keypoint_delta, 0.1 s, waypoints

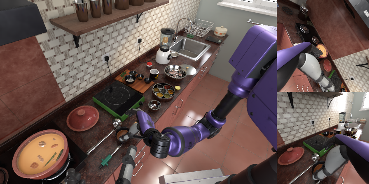R -50 819 523, -62 74 24, 22 -13 97, 149, tips 26 -6 218, 41 170 219, 11 170 219, -17 70 116, -37 69 104. L -93 460 155, -11 27 96, 89 -40 22, 168, tips 26 18 216, 37 -182 218, 7 -183 219, -22 -184 213, -49 -181 180. Camera 1777, 3 70 71, 100 -4 0

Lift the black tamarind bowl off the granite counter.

R500506493505499497517520487t500500500m500500500r500500500l500500500 L500500501501500500500499501
